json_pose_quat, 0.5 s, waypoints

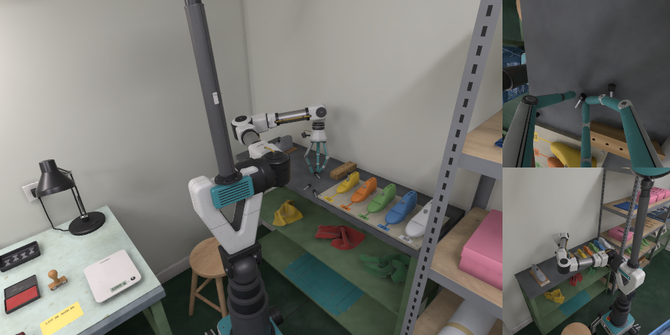R 280 -581 11, -21 17 -96, -19 -97 -13, 16, tips 0 -31 200, 5 2 199, -5 2 198. Base. Camera -764 304 813, 78 -39 -49, -49 -87 -9
{"arm": {"position": [0.280, -0.581, 0.011], "rotation": [0.076, -0.987, 0.087, 0.115], "gripper": 0.016, "thumb": [0.000, -0.031, 0.200], "index": [0.005, 0.002, 0.199], "middle": [-0.005, 0.002, 0.198]}, "base": [0.000, 0.000, 0.000]}

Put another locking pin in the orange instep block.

{"arm": {"position": [0.281, -0.581, 0.000], "rotation": [0.074, -0.987, 0.087, 0.115], "gripper": 0.013, "index": [0.003, 0.002, 0.198], "middle": [-0.003, 0.002, 0.198]}}
